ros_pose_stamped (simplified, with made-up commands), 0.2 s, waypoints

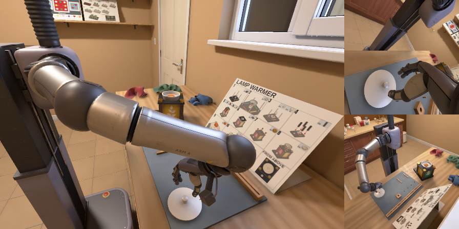R 382 -459 80, 0 1 -100, -42 91 1, 44, tips 13 11 105, 20 67 106, 5 67 106, -8 34 56. Base. Camera 232 -715 458, 33 82 -47, 93 -36 2
pose: {position: {x: 0.3820, y: -0.4590, z: 0.0796}, orientation: {x: 0.214, y: -0.977, z: -0.004, w: 0.000}}
gripper: {position: 0.0439}
thumb: {thumb_x: 0.0128, thumb_y: 0.0108, thumb_z: 0.1046}
index: {index_x: 0.0200, index_y: 0.0674, index_z: 0.1056}
middle: {middle_x: 0.0054, middle_y: 0.0674, middle_z: 0.1057}
ring: {ring_x: -0.0083, ring_y: 0.0339, ring_z: 0.0556}
base: {forward: 0.0000, left: 0.0000, turn_left: 0.000}

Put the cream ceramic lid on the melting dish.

pose: {position: {x: 0.3787, y: -0.4639, z: 0.0774}, orientation: {x: 0.218, y: -0.976, z: 0.001, w: -0.001}}
gripper: {position: 0.0447}
thumb: {thumb_x: 0.0130, thumb_y: 0.0108, thumb_z: 0.1046}
index: {index_x: 0.0200, index_y: 0.0669, index_z: 0.1056}
middle: {middle_x: 0.0055, middle_y: 0.0672, middle_z: 0.1056}
ring: {ring_x: -0.0083, ring_y: 0.0341, ring_z: 0.0551}
base: {forward: -0.0001, left: 0.0001, turn_left: 0.000}
